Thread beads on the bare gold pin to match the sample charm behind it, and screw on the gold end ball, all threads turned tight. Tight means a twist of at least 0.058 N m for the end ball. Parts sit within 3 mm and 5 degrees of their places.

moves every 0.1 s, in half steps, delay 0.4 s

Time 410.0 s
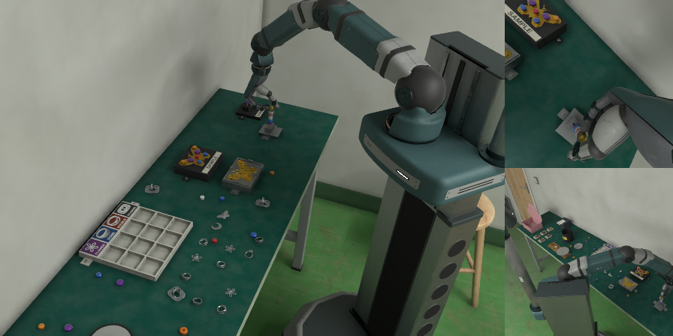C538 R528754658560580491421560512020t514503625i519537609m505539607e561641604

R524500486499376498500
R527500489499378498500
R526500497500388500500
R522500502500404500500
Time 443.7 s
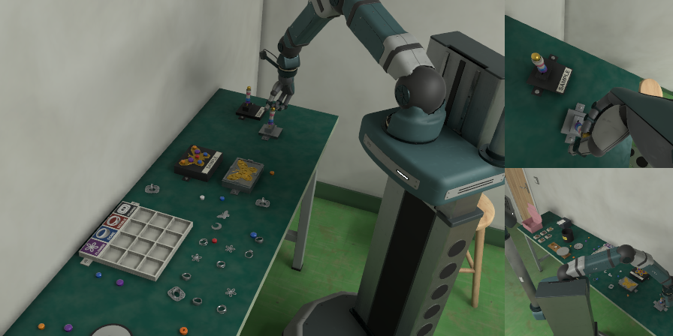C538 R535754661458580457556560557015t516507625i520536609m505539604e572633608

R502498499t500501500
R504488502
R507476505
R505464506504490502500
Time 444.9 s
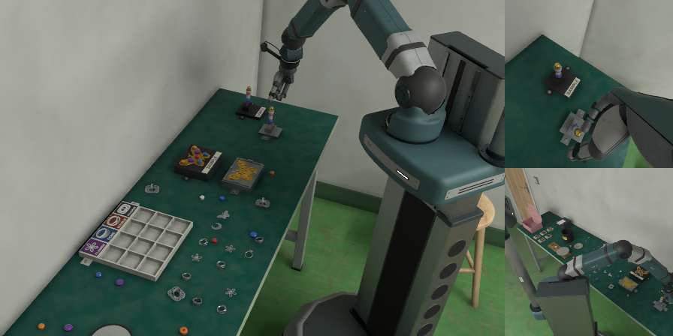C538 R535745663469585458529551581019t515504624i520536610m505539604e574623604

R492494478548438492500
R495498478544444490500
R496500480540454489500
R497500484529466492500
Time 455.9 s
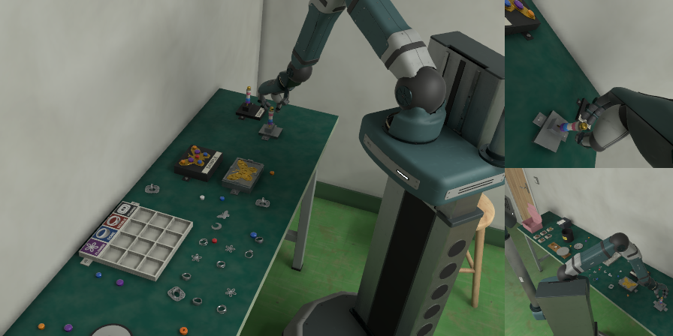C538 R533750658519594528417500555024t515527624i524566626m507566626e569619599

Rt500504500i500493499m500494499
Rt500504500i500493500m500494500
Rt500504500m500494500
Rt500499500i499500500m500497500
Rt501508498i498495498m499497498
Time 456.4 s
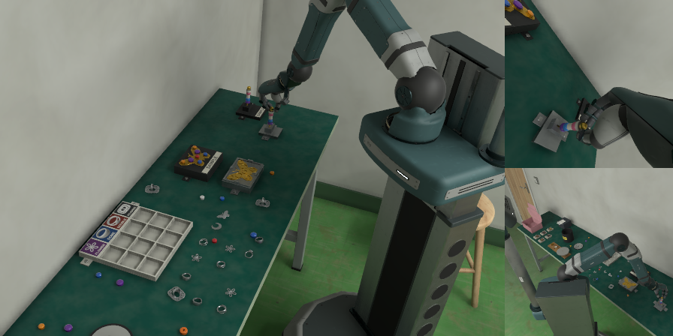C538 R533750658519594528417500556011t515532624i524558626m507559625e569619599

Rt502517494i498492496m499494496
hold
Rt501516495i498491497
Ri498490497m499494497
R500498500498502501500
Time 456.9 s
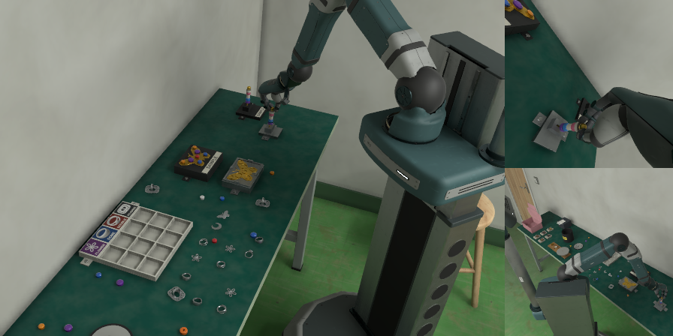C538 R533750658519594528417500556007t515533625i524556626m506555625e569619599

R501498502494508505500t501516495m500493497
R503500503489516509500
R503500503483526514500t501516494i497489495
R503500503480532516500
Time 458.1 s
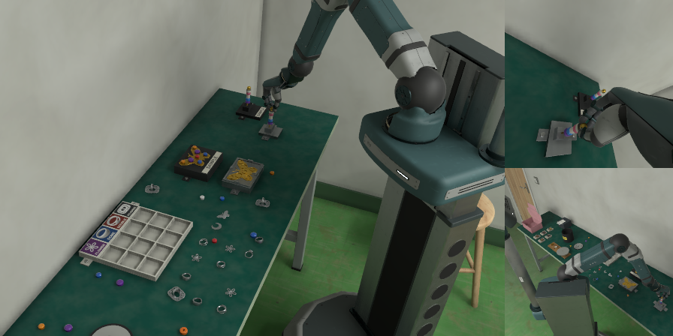C538 R533750658502600501447500585004t514535624i524555625m506554625e571619600

R509504524468540505500
R509506524468538502500
R508506519473532501500t503516495i498491497
R504506512483524501500t503515495m500496499
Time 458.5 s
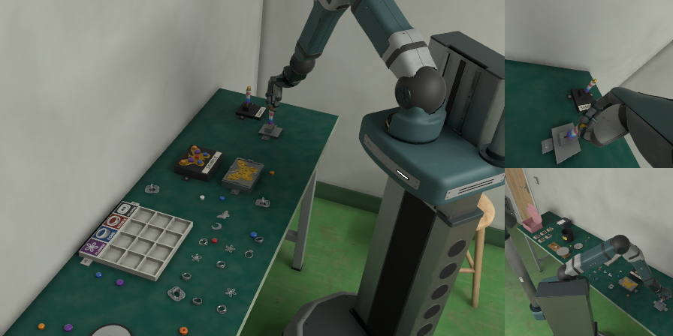C538 R534750661488598486474510596004t514535624i524555625m506553624e573620602

R500502497502510506500
R496498483522498511500t503515495i497490496
R494496467537492517500t503517494i497489496m500495498
R491496461542490517500t503519493i496488495m500494498
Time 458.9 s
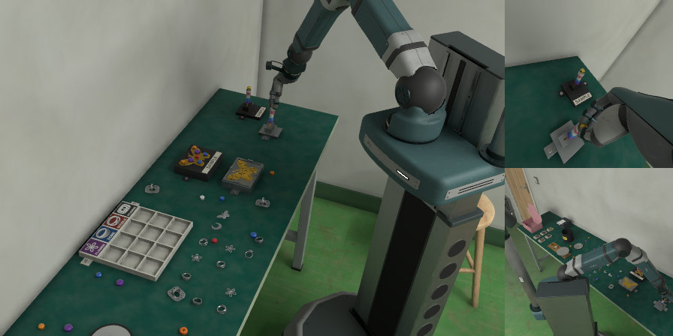C538 R536750664481593470498530595003t514536624i525555626m506553624e574624605

R492496468534488514500t503520492i496487495
R492498481522490505500m500495498
R494498489511494501500t502517494i498488495m500498500
Rt500514495i498489495m500499500
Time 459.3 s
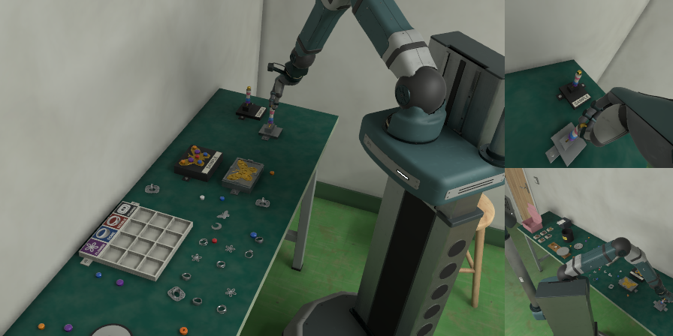C538 R535750661472595485495514599003t515536624i525555626m506552624e574620602

hold
hold
Ri497489496
hold
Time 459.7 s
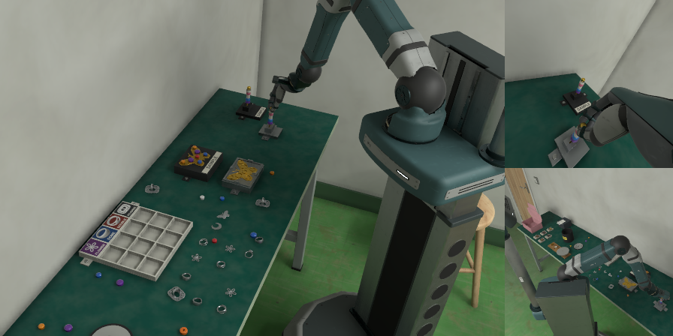C538 R534750658470595496489500599003t516536624i525556626m506552623e573619602

R494500499501500502500
R493500498
hold
Ri497488495m500500501
hold
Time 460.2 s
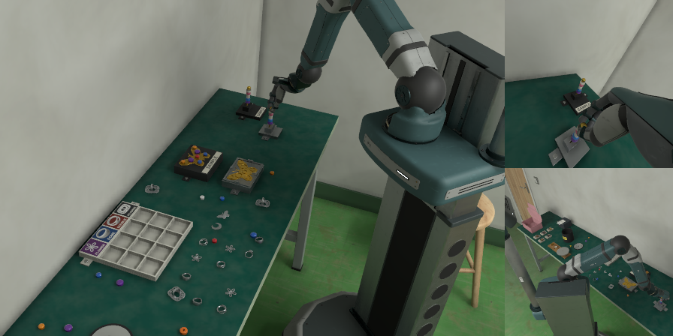C538 R534750658469595496489500599003t516536624i525556626m506552623e573619602

hold
Rt500507498i498494498
Rt501500500i500501500m501500500
Rt500498500i500503500m500502500
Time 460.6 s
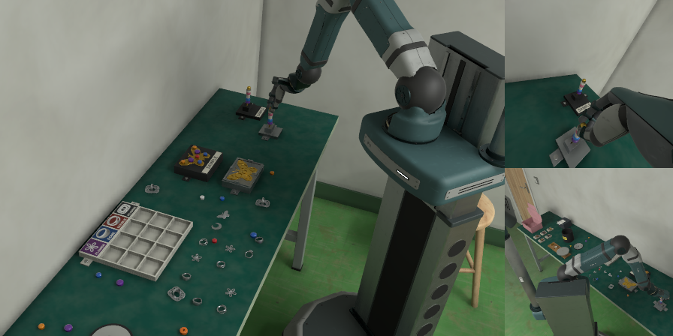C538 R534750658469595497489500599003t516536624i525556626m506552623e573620601

Rt500496500i500504500m500505500
Rt499492500i501511500m500511501
Rt499492499i499509499m500513501
Rt499497500i499506499m500509501
Ri499501500m500504501
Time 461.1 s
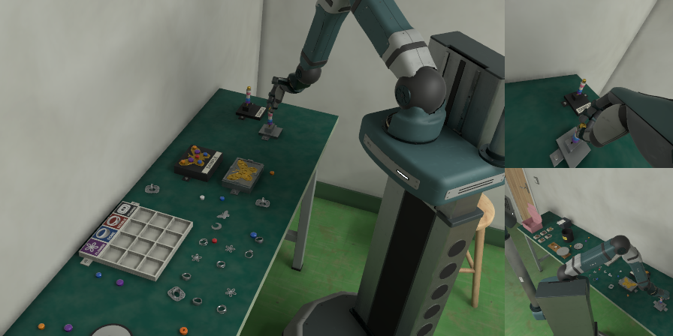C538 R533750658469595497489500599009t516533624i525559626m506554623e573620601

hold
hold
hold
hold
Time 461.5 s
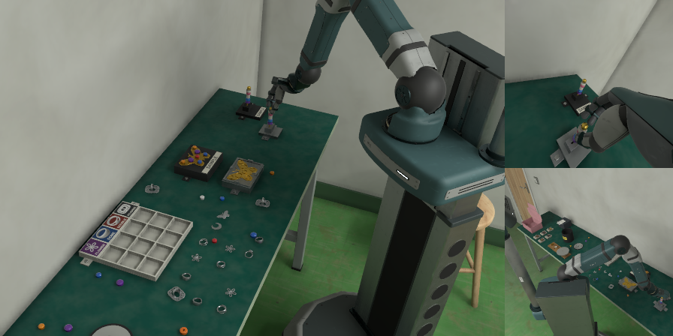C538 R533750658469595497489500599025t515527624i524567625m506566625e573620601

R498500501501492494500
R496500501503478482500
R493500501508458468500
R492498499516436453500
R490498498526420446500
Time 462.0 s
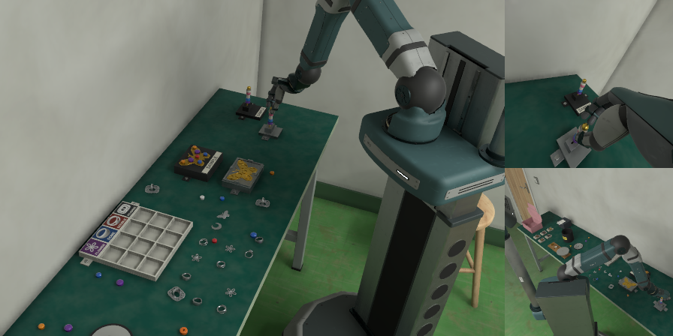C538 R533750658470595496487500599024t515527624i524567626m506567625e573620601

R491498495534414447500
R492500493535424457500
R497500493532444469500
R498500494522466482500
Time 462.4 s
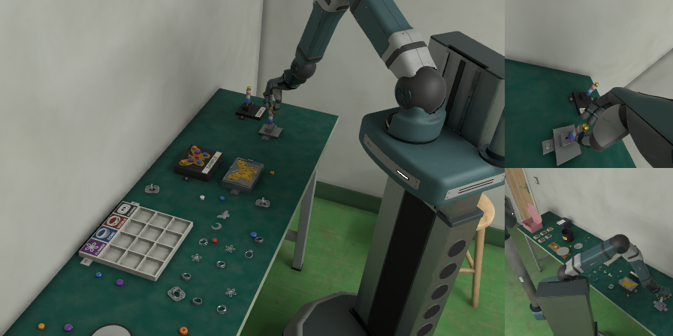C538 R533750658500600501448499586024t515527624i524567626m506567625e571619600

R499500496509484492500
hold
hold
hold
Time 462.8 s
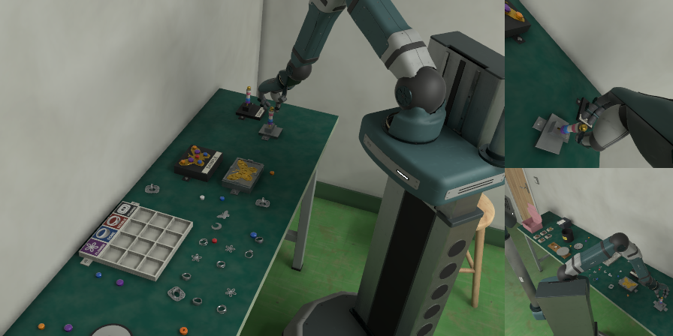C538 R533749658518595527418499557024t515527624i524567626m506567625e569619599

hold
R501500502
R501500502500500500500
R503500500
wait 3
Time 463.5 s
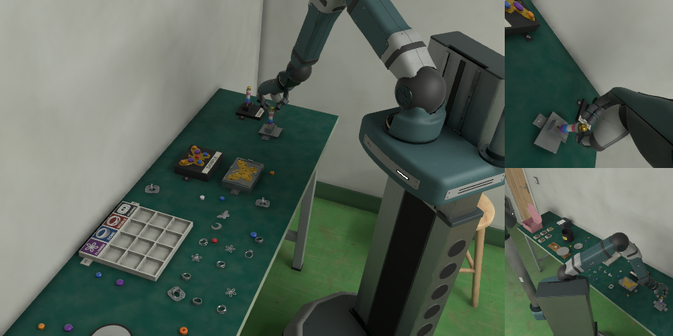C538 R533749658519594528417500555024t515527624i524567626m506567625e569619599

R501500502t500506500i500493499m500495500
R504500502500502500500
Ri499494500m500495500
Rt500505500i499495500m500495500
Rt500504500i500495500m500495500
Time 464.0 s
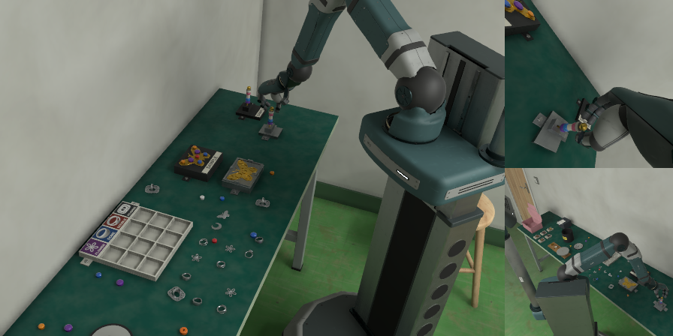C538 R533749658519594528417500555022t515528624i524565626m506566625e569619599

Rt500505500i500494500m500495500
Rt500499500i500500499m500495500
Ri499501499m500495500
Rt501508498i499495499m500499499
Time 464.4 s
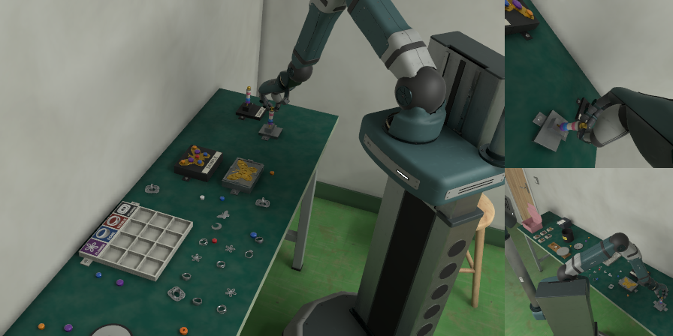C538 R533750658519594528417500556009t515534625i524559626m506559625e569619599

Rt502516495i499491498m500497497
Rt502519494i499490498m500495497
Ri498491497m499494497
R501500502495508504500
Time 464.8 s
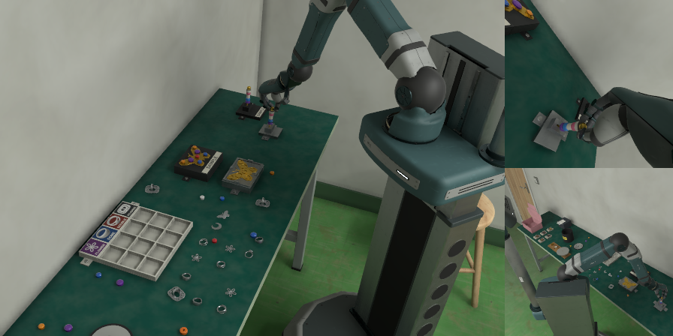C538 R533749658519594528417500556008t515533625i524558625m506555626e569619599

R501500502489516509500t501515495i497490496
R501500504483526514500
R501500504480534516500
R503500503478538520500
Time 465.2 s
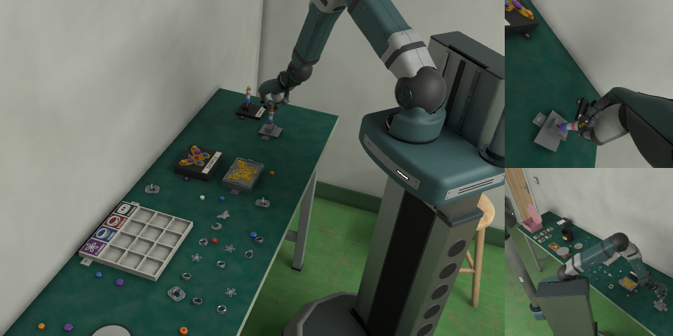C538 R533749658518595526418500557004t515537624i525557626m506555625e569619599

R503500503481540521500
R503500503483540524500
R505500503483542524500
R506500508482542522500
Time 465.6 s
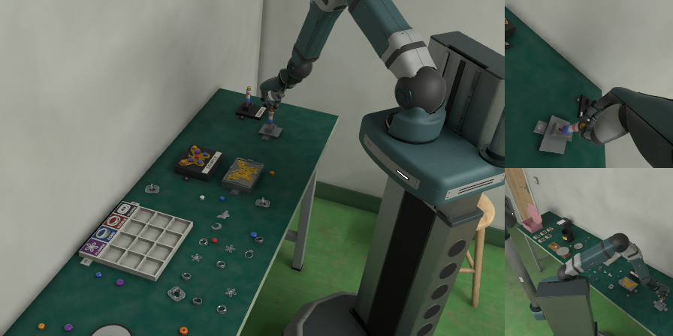C538 R533750658511599510433500574004t514537624i524556626m506555624e571619599

R508500514478540518500t505515495
R509502518474540513500
R509502521469542509500
R509504524467542506500
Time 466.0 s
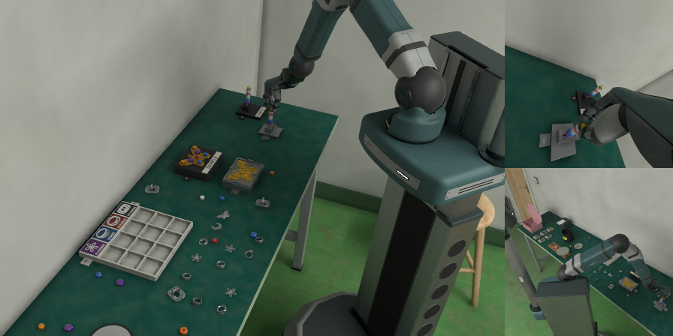C538 R533750659495600496457501590003t513537624i524556626m505555624e572619600

R510506525467538504500t505514495i497490496m501497499
R508506519473532501500
R504506512483522501500
R500502497502510506500t504515494i498488495
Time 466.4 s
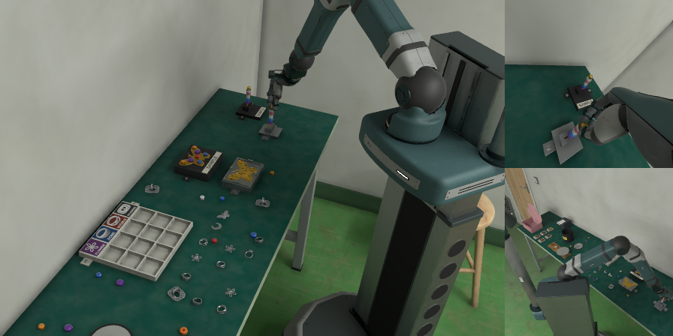C538 R535750662484596479484519597003t513537624i524556626m505554624e574621603

R499498483522498511500t504518494i497487495m500496499
R495496468537492517500t504520493i497486495m499495499
R493494462542490517500t504520492i496486494m499495498
R492496468534488514500t503520492
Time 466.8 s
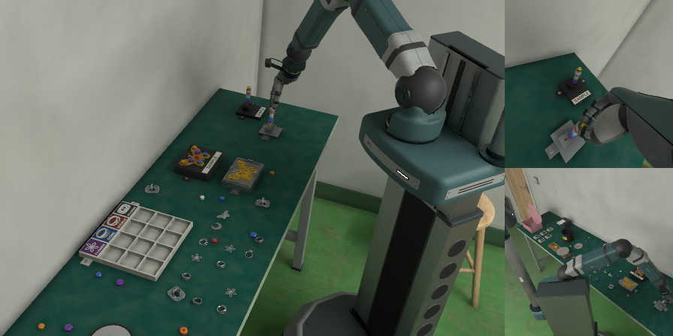C538 R535751664478593471500530595004t515537624i524557626m506554624e574623604

R492498481522490505500i497484493m500496499
R494498492511494501500t503516494i497485494m501499501
Rt502513496i497487495m501501502
Rt502513495
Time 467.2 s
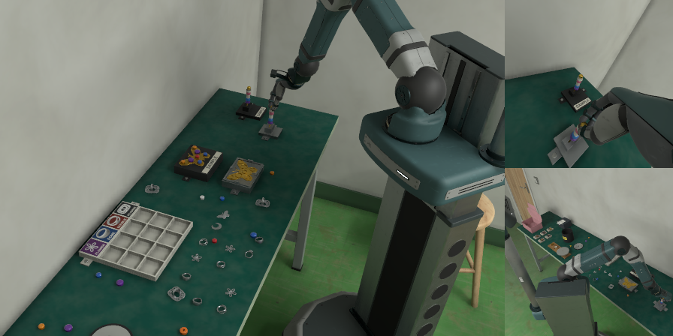C538 R535750659470595493492505600002t515538624i524558626m505553623e574619602

R497500497
Rt501511496i498489496m500501501
Rt500504499i499496499m500500501
R497500500t500499500i500501500m500501500
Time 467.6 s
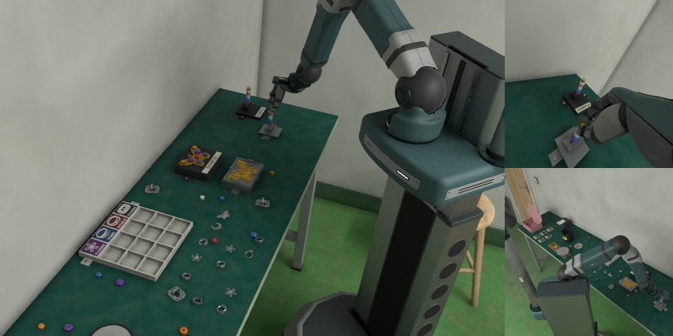C538 R534749658469595497489500599003t516537624i524558626m506553623e573619602

Rt500497500i500503500m500503500
Rt500495500i500505500m500505500
R499500498500500500500t500491500i500510499m500513501
Rt500493500i499507499
